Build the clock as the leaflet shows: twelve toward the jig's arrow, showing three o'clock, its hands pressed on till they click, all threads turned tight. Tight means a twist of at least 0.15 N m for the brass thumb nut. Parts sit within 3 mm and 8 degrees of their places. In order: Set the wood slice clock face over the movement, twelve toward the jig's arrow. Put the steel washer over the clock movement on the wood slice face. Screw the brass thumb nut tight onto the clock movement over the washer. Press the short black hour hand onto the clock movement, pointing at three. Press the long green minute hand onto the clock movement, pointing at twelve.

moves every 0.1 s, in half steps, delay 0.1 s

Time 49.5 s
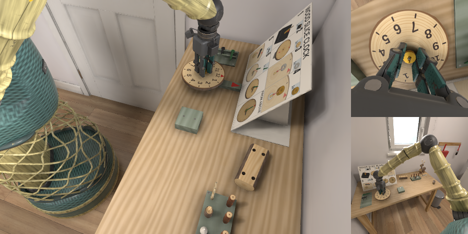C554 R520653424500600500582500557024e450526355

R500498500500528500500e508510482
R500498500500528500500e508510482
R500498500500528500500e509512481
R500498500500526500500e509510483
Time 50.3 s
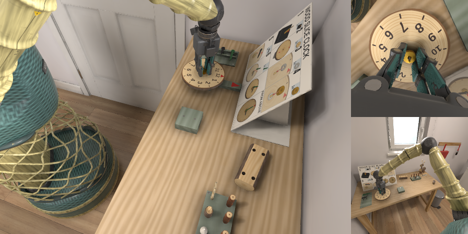C554 R520653424500600500596500526023e453529349

R500498500500510500500
R500498500500512500500
R500498500500518500500
R500498500500526500500e496494507
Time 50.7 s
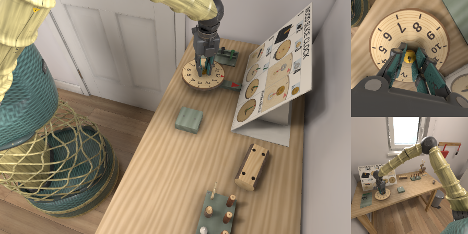C554 R520653424500600500598500518022e452528350

R500500500500528500500e500500497
R500500500500524500500e503506489
R500500500500514500500
hold
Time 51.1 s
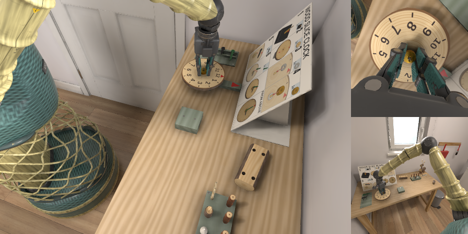C554 R520653424499600500600501502022e453528350

hold
R500500500499510499500
R500498500499518499500
R500498500500520500500
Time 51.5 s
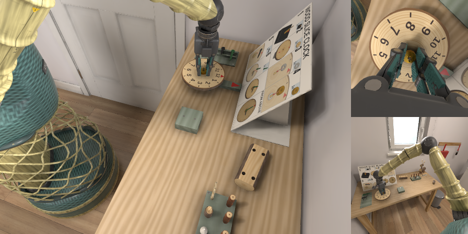C554 R520653424500600500600500496022e452528350

R500498500500518500500
R500498500500514500500
R500498500500512500500
R500500500500496500500
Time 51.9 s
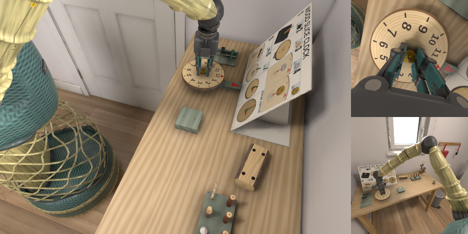C554 R520653424499600500599501485022e451527352

hold
hold
hold
hold
R499500501500500500512
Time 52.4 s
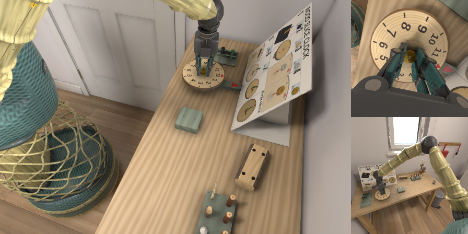C554 R520653424500600500599500487022e451527352

hold
hold
hold
R500486500
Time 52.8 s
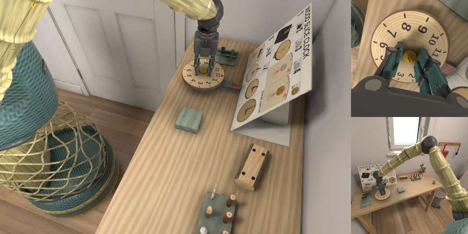C554 R520653424500600500599500487034e451527352

R500460500500502500500
R507448516500506500500
R523456545500508500497
R539480571500510500500
